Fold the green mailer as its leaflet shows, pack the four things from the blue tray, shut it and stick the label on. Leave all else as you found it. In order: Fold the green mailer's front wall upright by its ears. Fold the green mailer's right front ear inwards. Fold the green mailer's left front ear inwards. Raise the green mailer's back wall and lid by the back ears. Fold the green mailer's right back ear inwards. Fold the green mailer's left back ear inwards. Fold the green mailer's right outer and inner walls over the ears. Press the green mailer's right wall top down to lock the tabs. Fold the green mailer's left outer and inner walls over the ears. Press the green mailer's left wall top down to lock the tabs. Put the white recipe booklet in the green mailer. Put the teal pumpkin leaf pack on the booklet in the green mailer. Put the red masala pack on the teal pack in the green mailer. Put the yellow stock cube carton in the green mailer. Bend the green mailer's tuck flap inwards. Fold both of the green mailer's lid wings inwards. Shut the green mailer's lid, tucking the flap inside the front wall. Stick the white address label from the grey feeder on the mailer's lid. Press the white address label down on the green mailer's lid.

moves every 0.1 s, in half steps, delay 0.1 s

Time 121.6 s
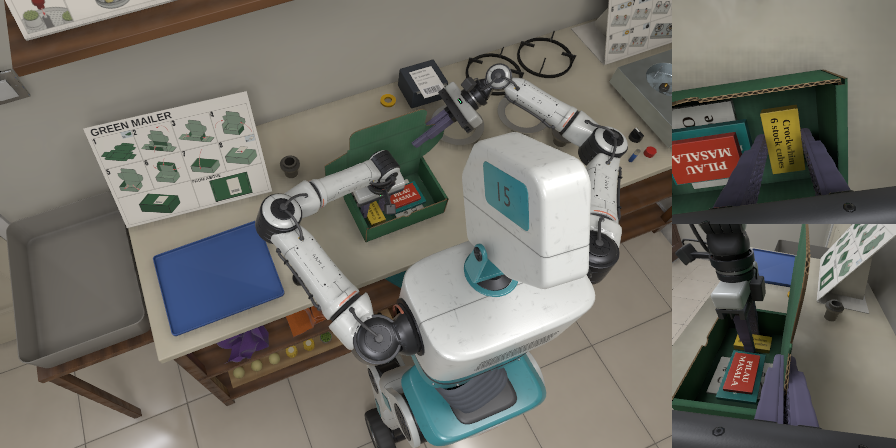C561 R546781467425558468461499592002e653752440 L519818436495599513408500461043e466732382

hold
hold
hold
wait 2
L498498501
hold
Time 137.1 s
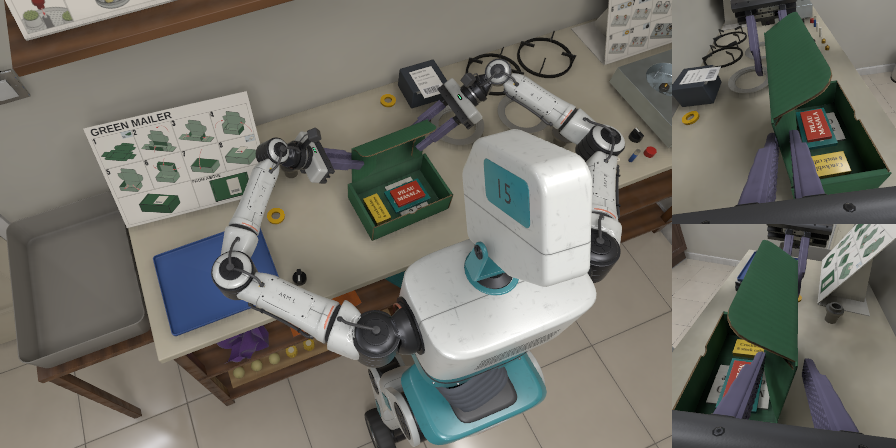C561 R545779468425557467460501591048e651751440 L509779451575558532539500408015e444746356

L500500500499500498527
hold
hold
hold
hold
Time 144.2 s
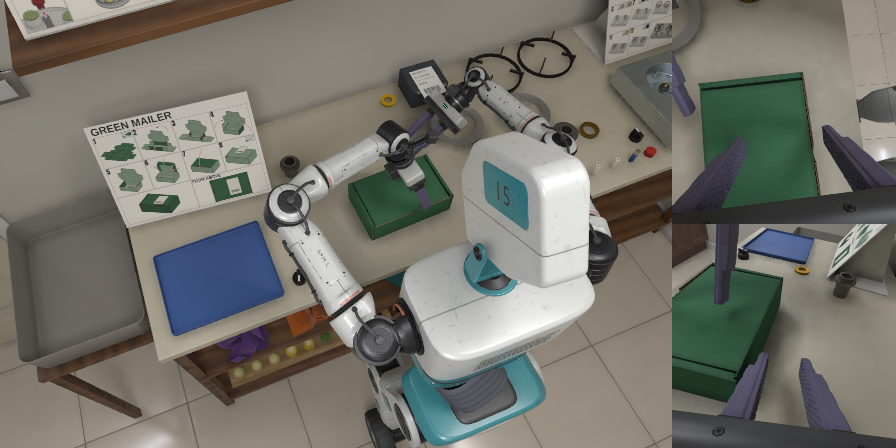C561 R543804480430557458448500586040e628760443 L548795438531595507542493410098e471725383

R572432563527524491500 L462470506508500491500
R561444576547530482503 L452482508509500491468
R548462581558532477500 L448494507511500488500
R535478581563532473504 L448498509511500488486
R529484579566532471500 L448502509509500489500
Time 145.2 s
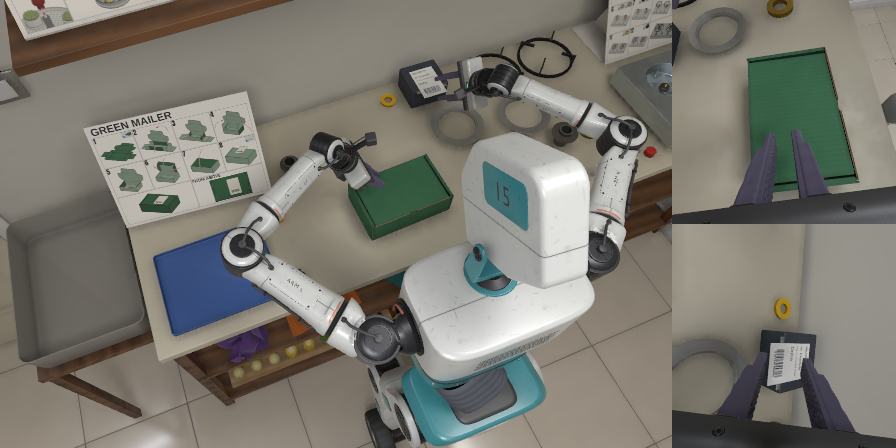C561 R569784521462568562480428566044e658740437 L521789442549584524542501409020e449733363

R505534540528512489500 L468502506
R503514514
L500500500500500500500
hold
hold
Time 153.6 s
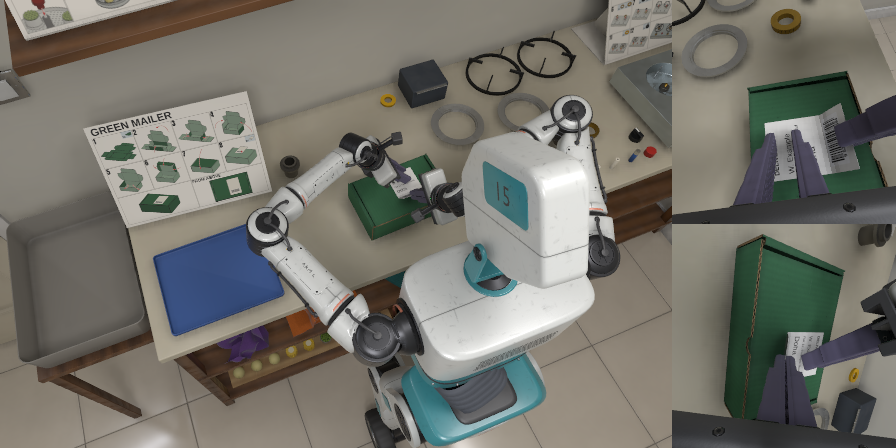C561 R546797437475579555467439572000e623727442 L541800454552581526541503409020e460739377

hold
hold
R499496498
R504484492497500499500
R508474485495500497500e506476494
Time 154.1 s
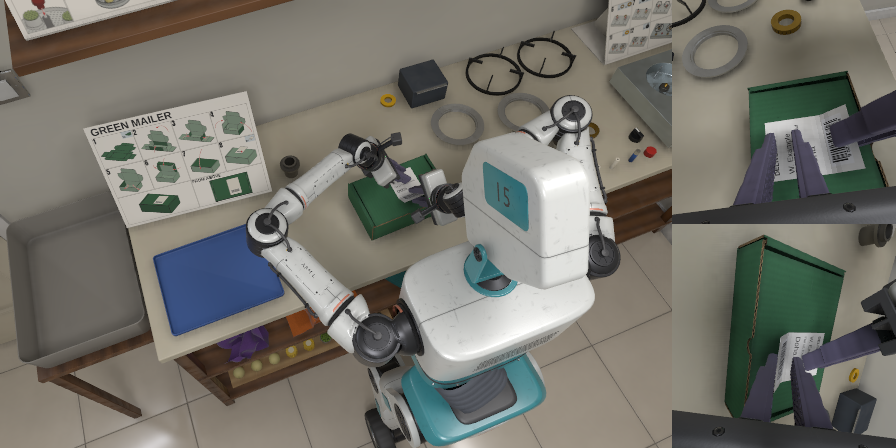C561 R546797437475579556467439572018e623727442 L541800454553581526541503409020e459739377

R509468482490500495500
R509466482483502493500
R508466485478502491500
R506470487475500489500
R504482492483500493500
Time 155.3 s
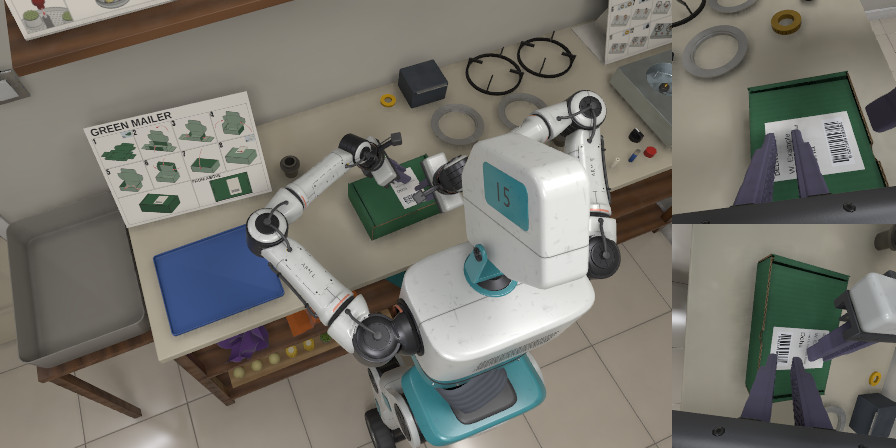C561 R549786431482590539463457583018e627721440 L541800454553581526541503409020e459739377

hold
hold
R537492521500500500514 L500510500
R573484543500500500528 L500504500
R588482549 L500498500
R587482547499500498536 L500492500500500500500
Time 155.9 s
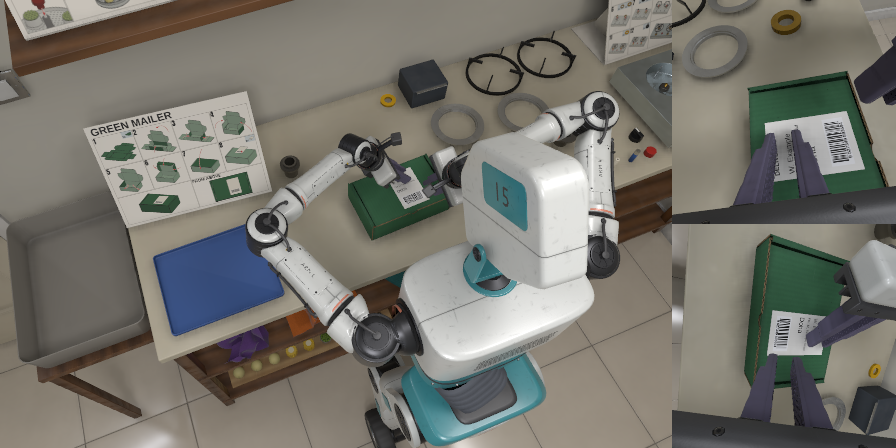C561 R557784435482590539463457582024e638722439 L541800454553581526541503409020e459739377

R585482547e606514469 L500488500
R580482545 L503488495
R551490525500500500500 L512492473
R518496509 L520496451
R500500500 L523500442
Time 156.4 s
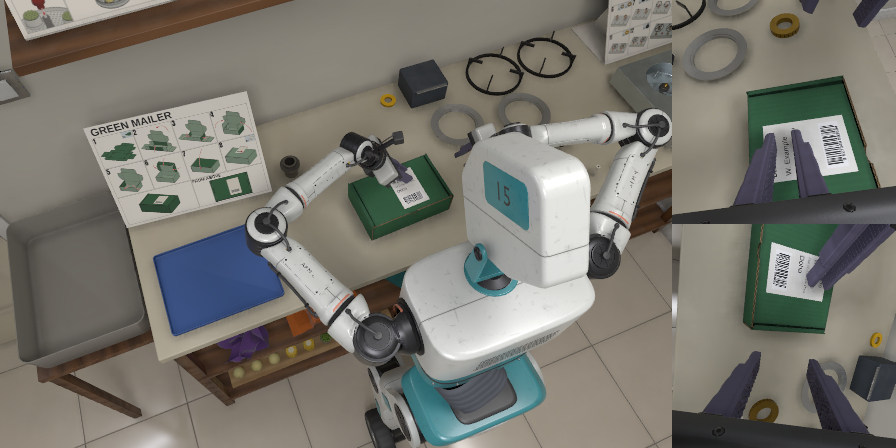C561 R578780447482590539463457583060e663727432 L543798451553581526541503409020e459737376

L523502444
L516510465
L506518487e500500500
L500522500e504504505
L500520500
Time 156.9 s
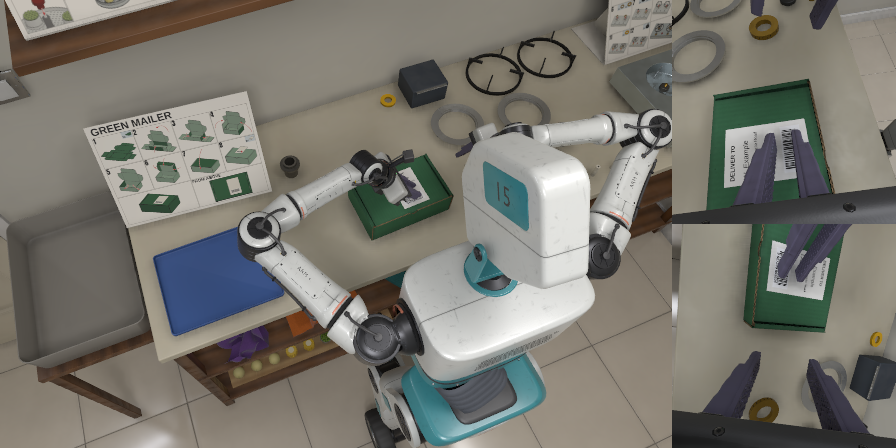C561 R578780447482590539463457583060e663727432 L547799440553581527541503409020e456735373

hold
hold
hold
L495476497
L487442494499500503513
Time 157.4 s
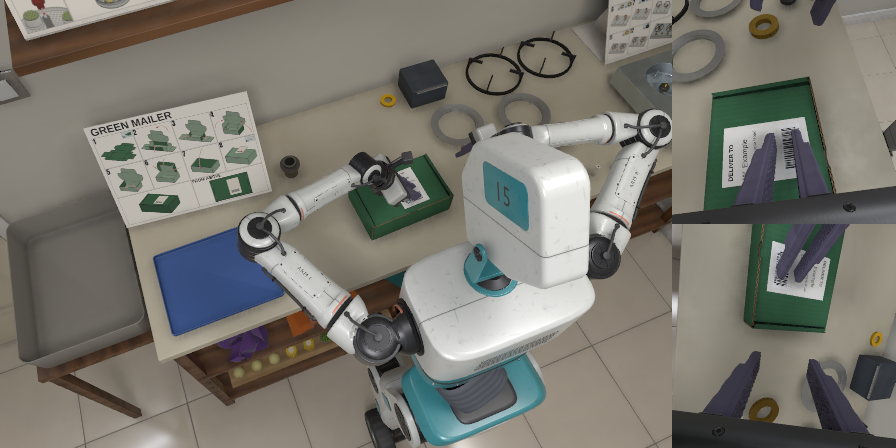C561 R578780446482590539463457582060e663727432 L547800440553581526541503409020e456736373

L466426486
L445440474500500500526
L430452468
L426460468500502500534
L425464466e465498434
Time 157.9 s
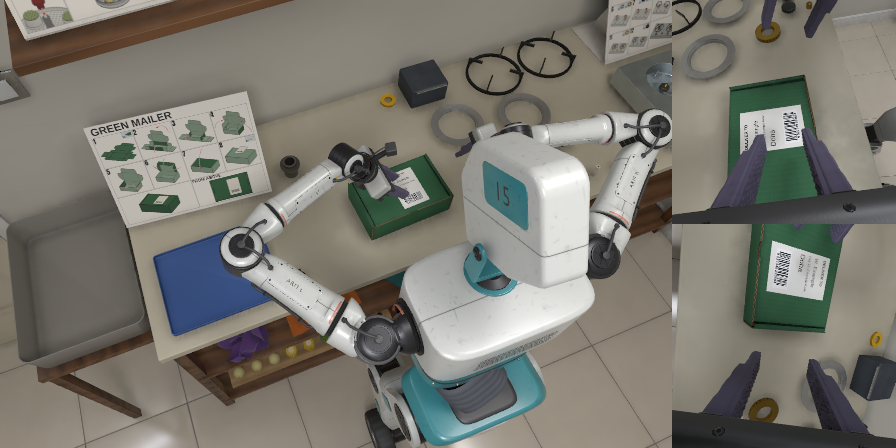C561 R578780447482590539463457582060e663727432 L534784434553581527541504409056e449731362

L430470468e471500438
L458482480e484502463
L485494494e497498491
L498500501498500501500
hold
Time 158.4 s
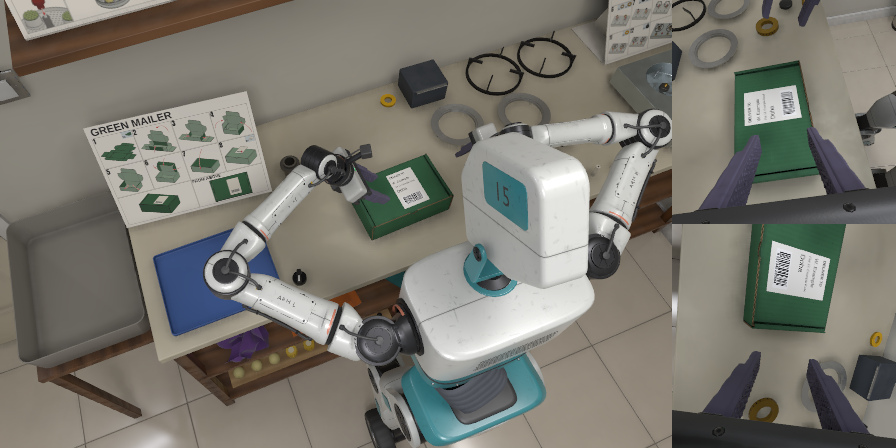C561 R578780447482590539463457583060e663727432 L522779429553581527541504409060e443731350

hold
hold
hold
hold
hold
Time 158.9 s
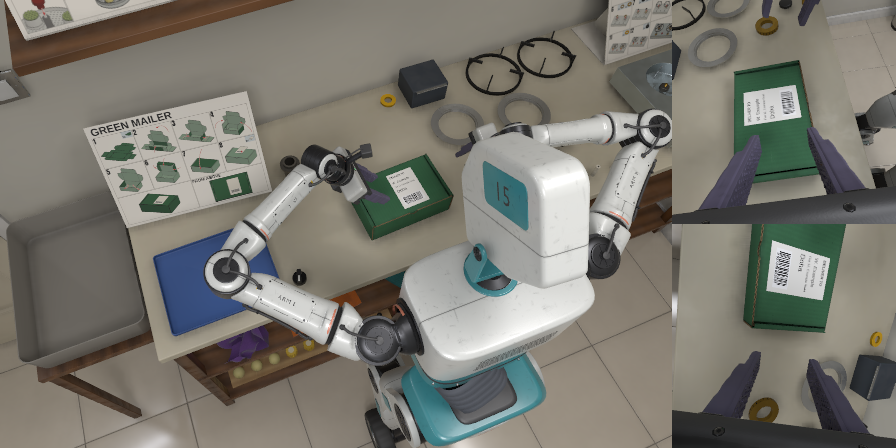C561 R578780447482590539463457583060e663727432 L522779429553581526541503409060e443731350

hold
hold
hold
hold
hold
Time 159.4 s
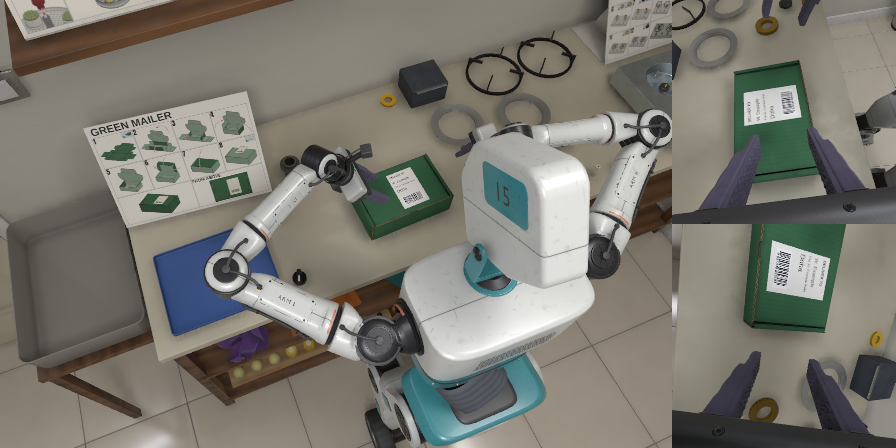C561 R578780447482590539463457583060e663727432 L522779429553581526541503409060e443731350

done
